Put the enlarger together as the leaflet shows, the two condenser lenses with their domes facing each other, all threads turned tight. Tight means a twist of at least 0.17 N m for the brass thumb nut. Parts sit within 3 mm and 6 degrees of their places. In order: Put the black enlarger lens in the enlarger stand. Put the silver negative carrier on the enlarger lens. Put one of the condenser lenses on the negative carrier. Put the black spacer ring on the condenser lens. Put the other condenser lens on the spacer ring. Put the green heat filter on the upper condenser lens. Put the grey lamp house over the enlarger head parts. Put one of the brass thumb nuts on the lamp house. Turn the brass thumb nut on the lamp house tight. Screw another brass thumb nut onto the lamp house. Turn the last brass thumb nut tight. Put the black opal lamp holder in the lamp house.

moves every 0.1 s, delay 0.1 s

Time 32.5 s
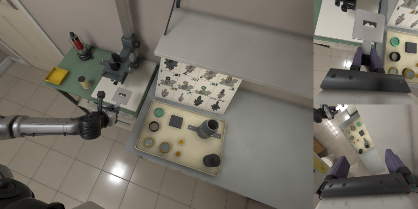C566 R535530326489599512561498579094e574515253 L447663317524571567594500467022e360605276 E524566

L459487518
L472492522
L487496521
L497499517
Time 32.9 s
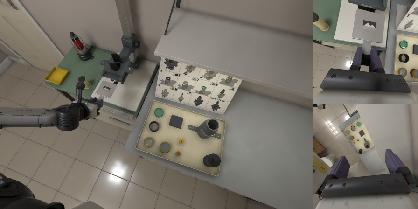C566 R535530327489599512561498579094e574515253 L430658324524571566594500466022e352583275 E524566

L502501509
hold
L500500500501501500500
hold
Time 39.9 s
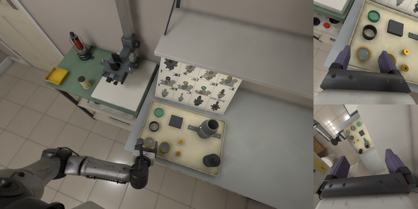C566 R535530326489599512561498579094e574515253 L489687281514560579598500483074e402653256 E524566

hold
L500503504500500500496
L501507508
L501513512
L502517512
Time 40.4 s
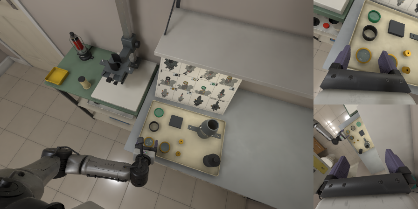C566 R535530327489599512561498579094e574515253 L489689283514560579598500483074e402653256 E524566

L501519508
L501519504
L500516501
L500513499
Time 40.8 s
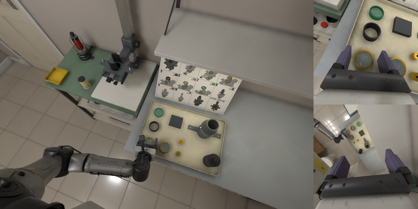C566 R535530326489599512561498579094e574515253 L489697286514560579598500483070e403653257 E524566

L500507499
hold
hold
L499500500500500500460
L499500500500500500460
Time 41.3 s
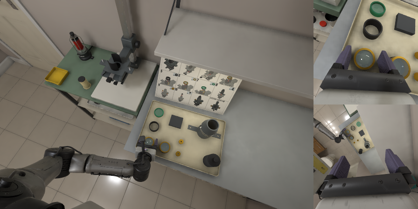C566 R535530327489599512561498579094e574515253 L489700286514560579598500483070e404653257 E524566

L500500500500500500460
hold
hold
L500500500500500500460
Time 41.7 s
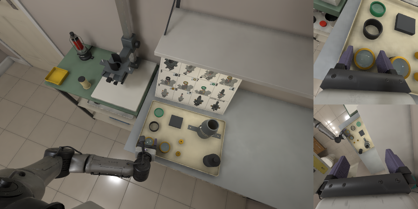C566 R535530327489599512561498579094e574515253 L489700286514560579598500483057e404653257 E524566

L500500500500500500460
L500500500500500500490
L500500500500500500490
L500500500500500500490
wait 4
L500494500
L499486501
L498473505
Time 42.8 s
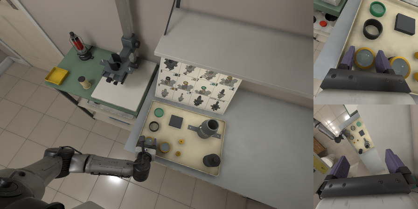C566 R535530326489599512561498579094e574515253 L489699286514560579598500483054e403653257 E524566

L496463510
L491459520500501500500
L486458530500502500500
L483460537501502500500
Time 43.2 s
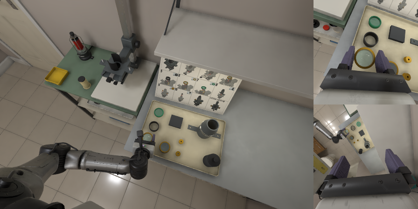C566 R535530326489599512561498579094e574515253 L487685290514561578598500482054e399650261 E524566

L483462538501502500500
L483463538500502500500e479473530
L482462539500502500500
L482463540500502500500
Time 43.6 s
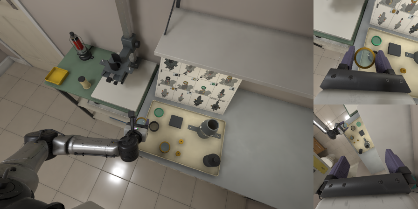C566 R535530326489599512561498579094e574515253 L480669306517561578598500479054e391641273 E524566

L482465539500502500500
L481466541501502500500
L480468543501502500500
L479471544500503500500
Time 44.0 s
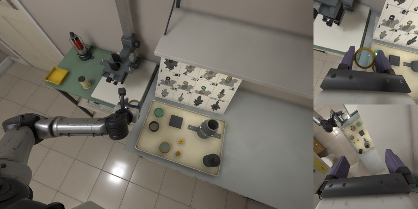C566 R535530327489599512561498579094e574515253 L472654323519560577597500476054e382627283 E524566

L479473544
L479475546500502500500
L479477547500503500500
L477480548501503500500
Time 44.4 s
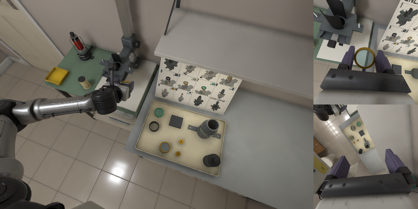C566 R535531326489599512561498579094e574515253 L464642342522561577596500472054e374613289 E524566

L476482548501503500500
L477483548500503500500
L478485547
L480493543500502499500
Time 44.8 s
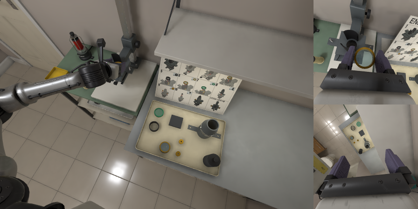C566 R535531327489599512561498579094e574515253 L454634362525560576595501468054e369602291 E524566

L483502535
L490510521500501500500
L497513508
L500510500
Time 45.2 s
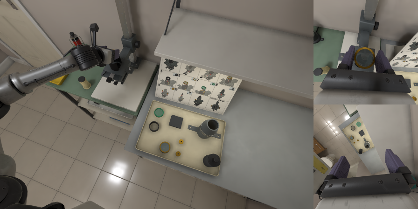C566 R535530327489599512561498579094e574515253 L447634377527560575594500466054e370599293 E524566

hold
L500501500
hold
hold
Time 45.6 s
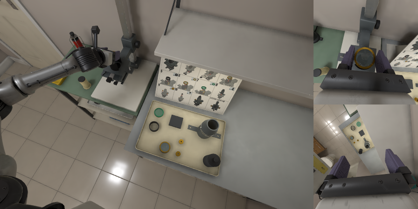C566 R535530327489599512561498579094e574515253 L447636377527560575594500466054e370600293 E524566

hold
L499503500
L499506500
L500508500
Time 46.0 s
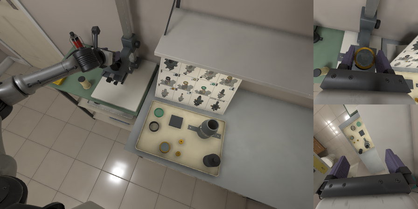C566 R535530327489599512561498579094e574515253 L447637378527560575594500466054e370600293 E524566

L500508500
L500512500
L500515500
L500519500
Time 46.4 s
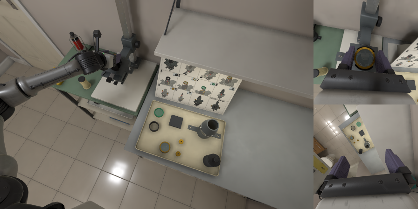C566 R535530327489599512561498579094e574515253 L447642378527561575594500466054e371602293 E524566

L500520500
L500519500
L500517500
L500512500
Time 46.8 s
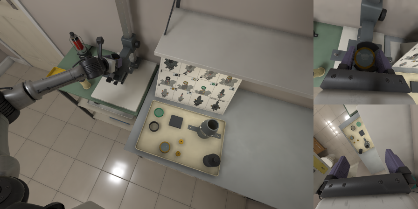C566 R535530327489599512561498579094e574515253 L447650378527560575594500466054e373606292 E524566

L500507500
L500503500
hold
hold
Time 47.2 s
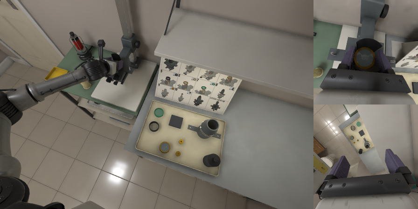C566 R535530327489599512561498579094e574515253 L447653378527560575594500466054e373608292 E524566

hold
L500500500500500500514
hold
hold
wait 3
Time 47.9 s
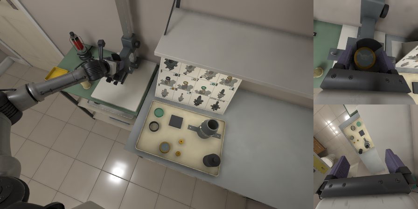C566 R535530327489599512561498579094e574515253 L447653378527561575594500466068e373608292 E524566

L500499499
L498495496
L496490491
L494482484
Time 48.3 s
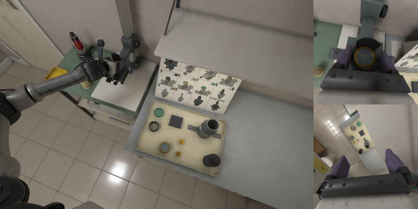C566 R535530327489599512561498579094e574515253 L447651376527560575594500466068e373607291 E524566

L494476477500500500506
L497474467
L503476458501499500500
L512484452501498500500
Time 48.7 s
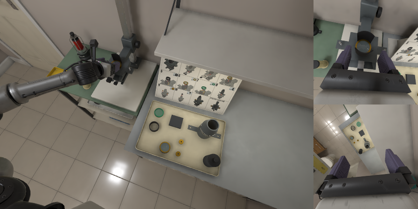C566 R535530327489599512561498579094e574515253 L445642365527560575594500466074e366600288 E524566

L520494450500498500500
L525504450500497500500
L527511451500497500500
L530517454501497500500e519541495
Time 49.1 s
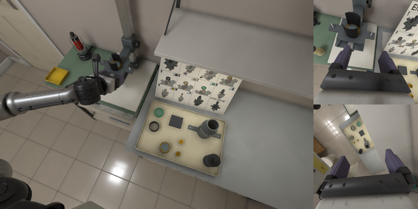C566 R535530327489599512561498579094e574515253 L453640344524560577595500470074e364601285 E524566

L531521456501497500500
L532525459500497499500
L531526461500497499500
L531530464501497500500
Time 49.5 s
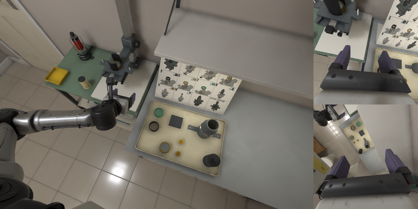C566 R535531327489599512561498579094e574515253 L466649326521559578597500474074e373619282 E524566

L532533466501497500500
L532536469500497500500
L531538472500497500500
L531541476
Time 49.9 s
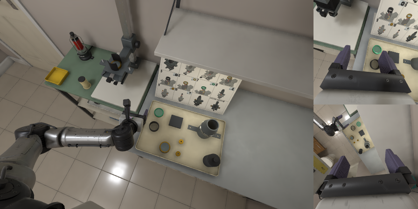C566 R535531327489599512561498579094e574515253 L479663311518558579598500478074e387637275 E524566

L531542480501498500500
L527540485501498500500
L523536489500498500500
L516527493
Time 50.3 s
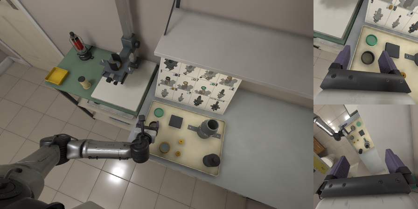C566 R535531326489599512561498579094e574515253 L491681304515557581598501481074e402649267 E524566

L510517496
L504509499
hold
L500500500
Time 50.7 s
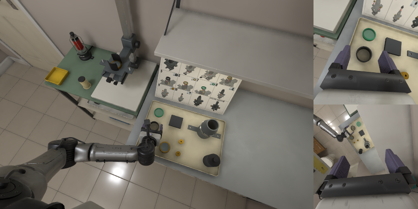C566 R535531327489599512561498579094e574515253 L495687302514557581598501482074e407652265 E524566

hold
hold
L501503504500499500496
L501507508
L502513511500500499500
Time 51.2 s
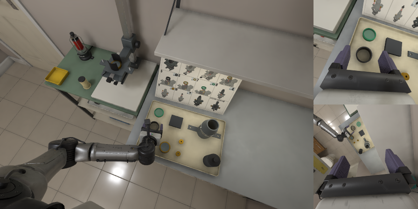C566 R535531327489599512561498579094e574515253 L496688303514557581598500483073e408652265 E524566

L502518512
L502519509
L501518504
L500516501
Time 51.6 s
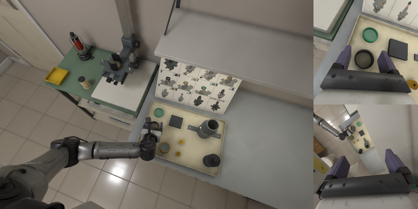C566 R535531327489599512561498579094e574515253 L496695307514557581598500483070e409652265 E524566

L500513500
hold
L500502500
hold
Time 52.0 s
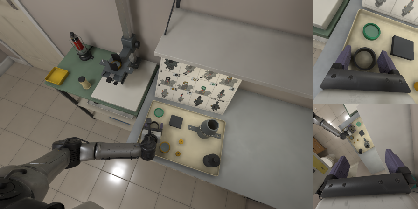C566 R535531327489599512561498579094e574515253 L496700308515557581598500482070e411653265 E524566

L499500500500500500460
L500500500500500500460
L500500500500500500460
hold
L500500500500500500460
L500500500500500500460
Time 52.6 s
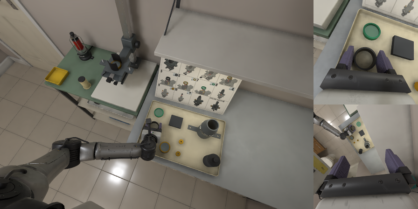C566 R535531327489599512561498579094e574515253 L496700308515557581598500482055e411653265 E524566

L500500500500500500490
L500500500500500500490
L500500500500500500490
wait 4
L500493500
L499485500
L497473504
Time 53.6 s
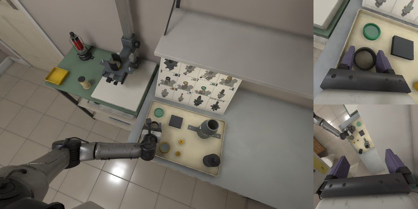C566 R535531326489599512561498579094e574515253 L496699307515557581598500482054e410653265 E524566

L494463509
L488457519500501500500
L481458527500502500500
L477459533500502500500
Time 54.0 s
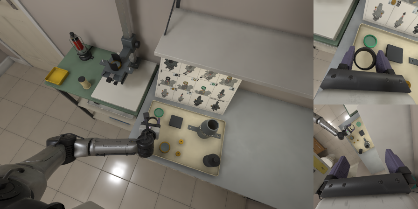C566 R535531326489599512561498579094e574515253 L494685311515558580598499482054e405649269 E524566

L476461535500503500500
L477462535
L476461535501502500500
L476461535501502500500
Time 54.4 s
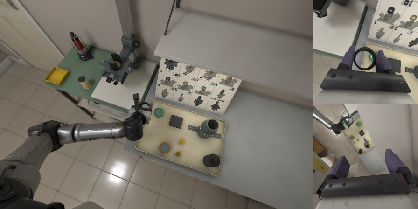C566 R535531327489599512561498579094e574515253 L484668326518558580598499478054e394639279 E524566

L475462535500503500500
L475462535500503500500
L476462535500503500500
L475464536500502500500
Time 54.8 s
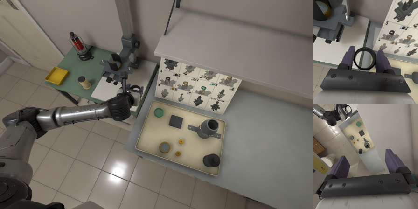C566 R535531327489599512561498579094e574515253 L473651340521557579597500475054e384625287 E524566

L474465537500502500500
L473468539500503500500
L472472540500503500500
L470478543500503500500
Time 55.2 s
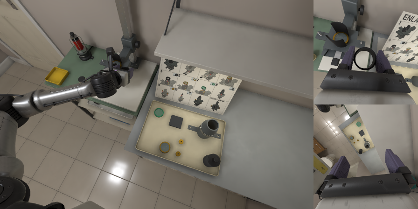C566 R535531327489599512561498579094e574515253 L463637356524557578596500471054e375610291 E524566

L469485543500503500500
L473498537501503500500
L479510529
L488516517500501500500
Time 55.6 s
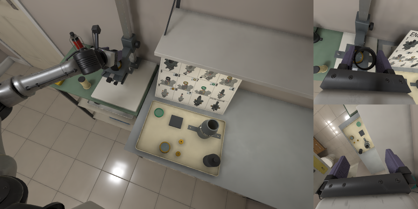C566 R535531327489599512561498579094e574515253 L450631374527557577594500467054e370600292 E524566

L495515506
L499510500
L500505499
hold
